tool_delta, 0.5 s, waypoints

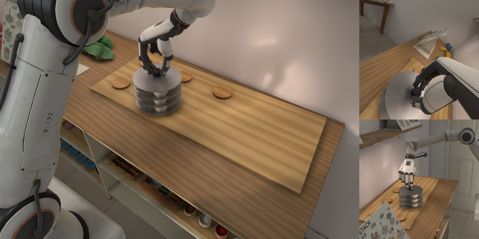R -77 497 759, 0 100 0, -89 0 46, 26, tips 21 42 177, 34 89 178, 9 89 178, -14 57 93, -31 56 84. Base. Camera 1514, 1 70 71, 100 -1 0

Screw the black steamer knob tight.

R501500500500499548482t502515496i499492498m500493497r500500496l501501496 B500500500
